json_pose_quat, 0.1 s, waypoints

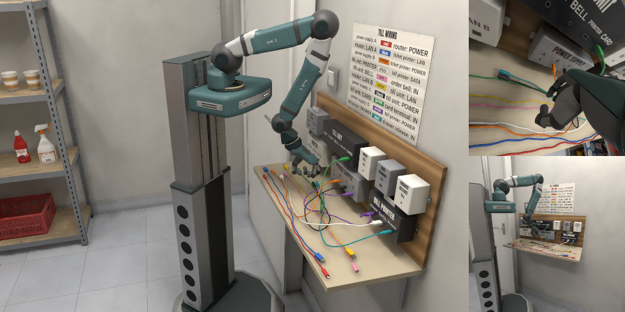R 326 105 971, -13 -2 -99, 95 29 -13, 11, tips 17 28 106, 18 63 106, 7 44 74. Base. Camera 885 -1097 1664, -54 73 -41, 81 58 -3
{"arm": {"position": [0.326, 0.105, 0.971], "rotation": [0.045, -0.596, -0.801, 0.046], "gripper": 0.011, "thumb": [0.017, 0.028, 0.106], "index": [0.018, 0.063, 0.106], "middle": [0.007, 0.044, 0.074]}, "base": [0.000, 0.000, 0.000]}

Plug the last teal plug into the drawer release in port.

{"arm": {"position": [0.317, 0.138, 0.952], "rotation": [0.022, -0.538, -0.842, 0.029], "gripper": 0.002, "thumb": [0.018, 0.036, 0.103], "index": [0.019, 0.056, 0.104], "middle": [0.006, 0.043, 0.072]}, "base": [0.001, 0.000, 0.000]}
